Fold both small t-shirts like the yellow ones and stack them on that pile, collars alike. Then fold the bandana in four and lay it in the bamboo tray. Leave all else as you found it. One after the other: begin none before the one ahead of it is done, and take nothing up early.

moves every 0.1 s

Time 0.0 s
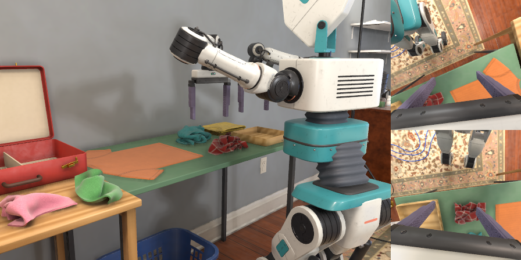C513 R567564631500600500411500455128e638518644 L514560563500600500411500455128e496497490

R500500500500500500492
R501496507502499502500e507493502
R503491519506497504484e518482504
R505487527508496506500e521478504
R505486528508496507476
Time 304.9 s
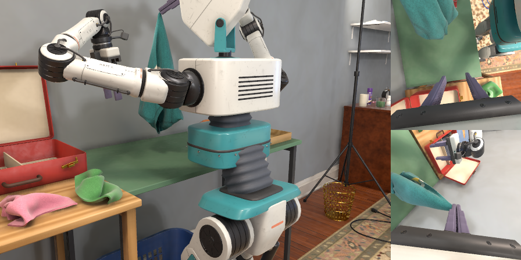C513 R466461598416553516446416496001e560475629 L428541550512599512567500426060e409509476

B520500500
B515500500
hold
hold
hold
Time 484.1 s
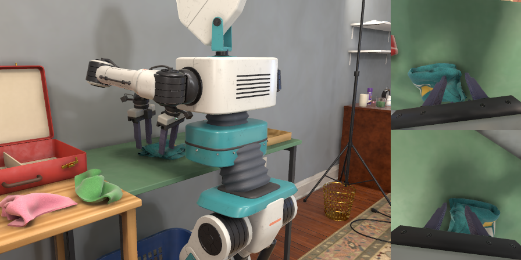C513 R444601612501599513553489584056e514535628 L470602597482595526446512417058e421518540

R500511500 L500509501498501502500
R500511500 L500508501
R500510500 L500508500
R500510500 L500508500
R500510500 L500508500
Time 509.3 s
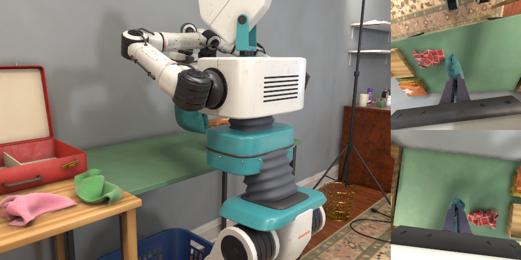C513 R483544621485598512575504566007e565502625 L503550598484590539424514437009e453496531

L501500501 B501500468
R500500501 B501500461
B502500455
R501500500 B503500449
R501500500 B503500444
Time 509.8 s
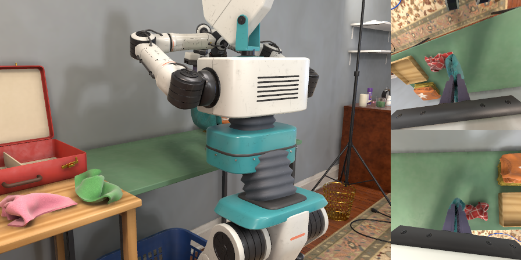C513 R500544631486598514583504555007e583502622 L517550605489590541415513448009e457495547

B503500439
B504499434
B504499430
L501500500500501500500 B504500427
R501500500 B504500424
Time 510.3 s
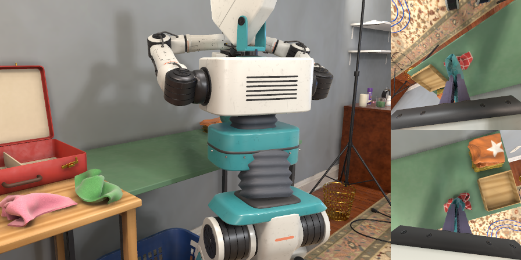C513 R535544642491598517595504530007e610502612 L544550613501591543404513474009e470495572

B505500421
B505500419
B504500417
R500500500500501499500 B504499417
B505499417
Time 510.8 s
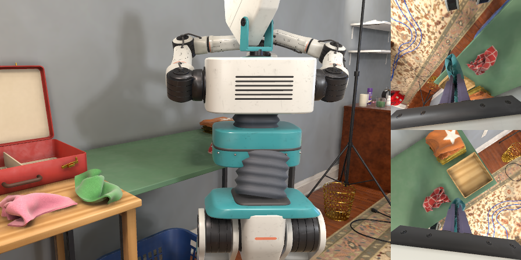C513 R577544643497598519600503499007e639502592 L576550612514590540401513505009e493495596

B505500417
B505500418
R499499499 B504500419
B504499421
B504499424
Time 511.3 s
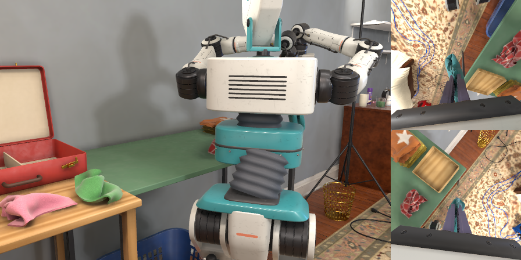C513 R616544631503598519595503468007e659502563 L606550602526590534407513535009e522495612

B504500427
B504500431
B504500435
B504500440
R500500500500500500500 B503500444
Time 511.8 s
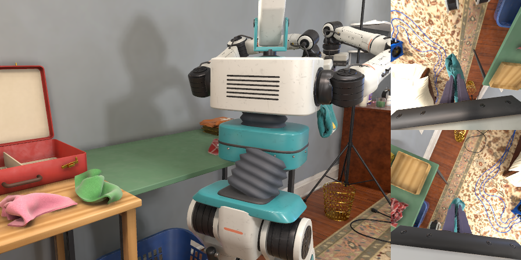C513 R643544614508598518584503446007e669502536 L626550588533590527418513556009e549495618

B503500450
B502500456
R500500501 L500500501 B502500462
B502500468
B502500474
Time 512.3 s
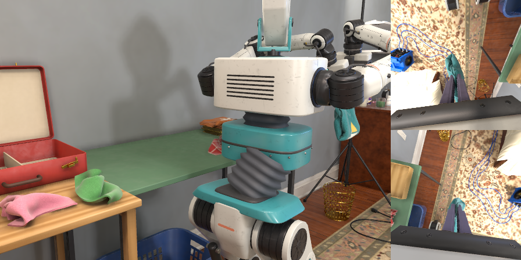C513 R660544597511598516573503432007e671502517 L639550574537590520430513570008e566495619

R499500501 B501500481
B500500488
L499499501 B500500495
B504500499
B513500501
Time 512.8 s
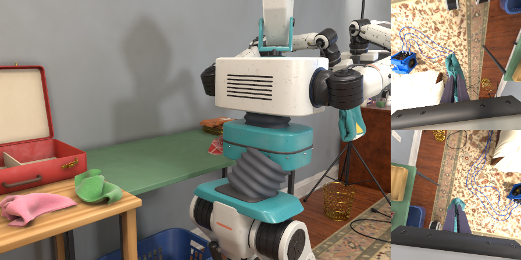C513 R663544593511598516570503429007e672502513 L642550572538590519433513573008e571495619

B523500501
B532500500
B540500500
B547500500
B554500500
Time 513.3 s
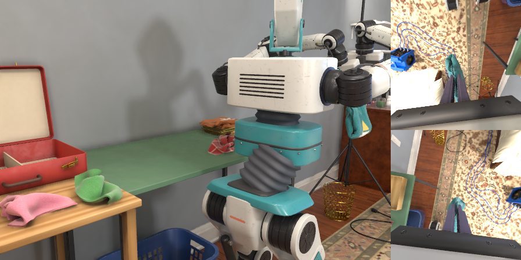C513 R674544604512598516570503429007e685502527 L653550583538590519433513573008e583495632

B560500500
B564500500
B566500501
B567500501
B567500500
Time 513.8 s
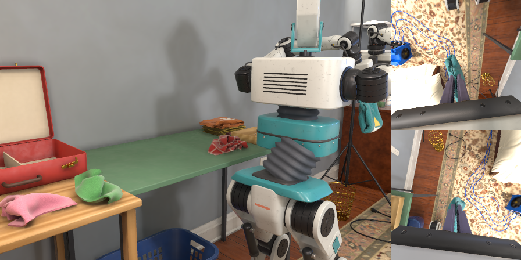C513 R701544632511598516571503429007e710502552 L680550610538590519433513573008e608495657

B566500500
B564500500
B560500501
B555500501
B548500500
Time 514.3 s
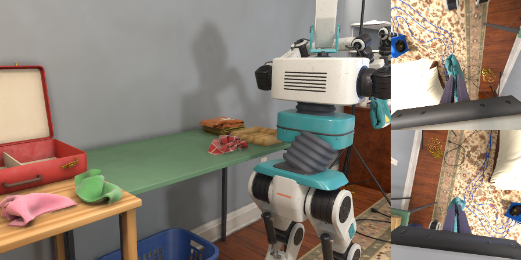C513 R723544654511598516571503429007e734502576 L702550632538591519432513572008e632496681

B541500500
B532500500
B524500500
B514500500
hold
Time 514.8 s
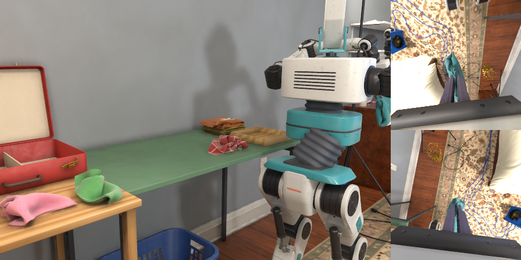C513 R737544668511598515571503429007e745502588 L715550646538591519432513572008e644496692

B501500504
B501500510
B502500517
B502500524
R499500501 L499500500 B503500531
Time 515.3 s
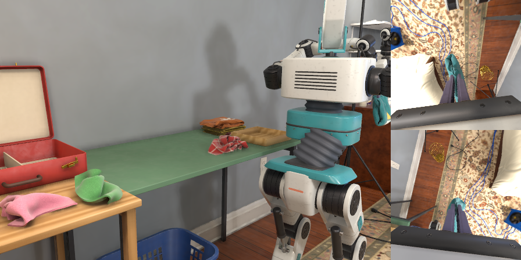C513 R734544673510598516574503433007e746502594 L713550650537590521429513569008e639495693

B504500537
R500500501500499500500 L500500501500499500500 B504500543
B504500548
B505500554
R499500500 L499500500 B506500559
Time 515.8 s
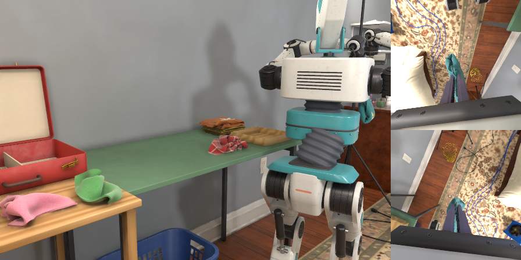C513 R719544692507598518585503447007e745502616 L703550666533590527418513555008e623495696

B506501564
B506501568
R499499500 B506500572
B506500575
R500500500 B507501577
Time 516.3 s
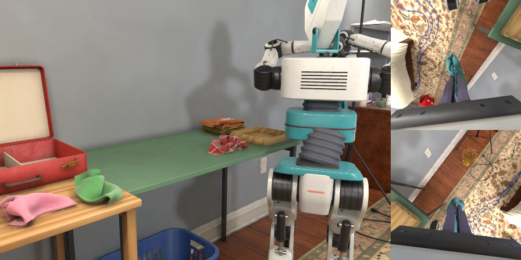C513 R691544715502598519596503471007e736502649 L682550686525590535406513532008e598495694

B507501580
B507500582
B507500583
B508501583
R499500500 B508501584
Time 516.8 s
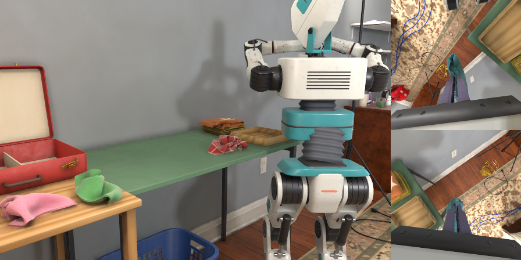C513 R652544733496598519600503502007e715502683 L653550702513590541401513502008e570495683

B507501583
B507500582
B507500580
B507500579
B507501576
